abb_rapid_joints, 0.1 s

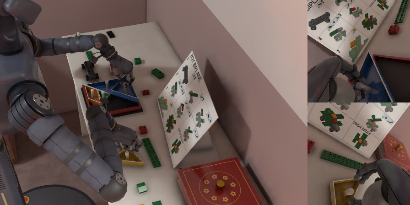R joints 44 40 -82 133 12 -106 101, 384 -132 75, 0 0 -100, 94 -34 0, 36, tips 15 22 124, 24 72 126, 6 72 126, -10 40 66, -21 39 59. L joints 10 46 -16 112 59 -63 -15, 483 243 83, 5 -5 -100, -75 66 -7, 6, tips 15 -35 124, 24 -56 125, 6 -57 125, -10 -42 56, -22 -42 51. Torso joints 698. Camera 108 -1206 1304, 25 70 -67, 94 -33 1
T_ROB_R: MoveAbsJ [43.7,39.6,-82.1,132.9,12.4,-106.0,100.7], vmax, fine, tool0;
T_ROB_R: g_MoveTo 35.8;
T_ROB_R: Set_thumb [14.9,21.5,124.1];
T_ROB_R: Set_index [24.1,72.5,125.6];
T_ROB_R: Set_middle [6.4,72.1,125.5];
T_ROB_R: Set_ring [-10.0,40.4,66.2];
T_ROB_R: Set_little [-21.1,39.3,59.3];
T_ROB_L: MoveAbsJ [9.6,46.4,-15.9,112.2,59.3,-63.2,-15.4], vmax, fine, tool0;
T_ROB_L: g_MoveTo 6.3;
T_ROB_L: Set_thumb [14.9,-35.3,123.8];
T_ROB_L: Set_index [24.0,-56.4,125.2];
T_ROB_L: Set_middle [5.5,-56.8,124.9];
T_ROB_L: Set_ring [-9.9,-42.1,55.9];
T_ROB_L: Set_little [-21.7,-41.8,50.6];
Set_torso [698.2];

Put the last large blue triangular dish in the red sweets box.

T_ROB_R: g_MoveTo 35.5;
T_ROB_R: Set_thumb [15.0,21.8,124.1];
T_ROB_R: Set_index [24.1,72.6,125.6];
T_ROB_R: Set_middle [5.9,72.0,125.2];
T_ROB_R: Set_ring [-10.1,40.5,65.6];
T_ROB_R: Set_little [-21.6,39.4,58.7];
T_ROB_L: MoveAbsJ [8.9,46.2,-15.9,111.9,59.2,-62.2,-16.0], vmax, fine, tool0;
T_ROB_L: g_MoveTo 0.0;
T_ROB_L: Set_thumb [16.2,-47.2,120.0];
T_ROB_L: Set_index [22.4,-49.9,122.7];
T_ROB_L: Set_middle [5.4,-51.3,122.3];
T_ROB_L: Set_ring [-10.5,-42.0,55.9];
T_ROB_L: Set_little [-21.3,-41.5,51.1];
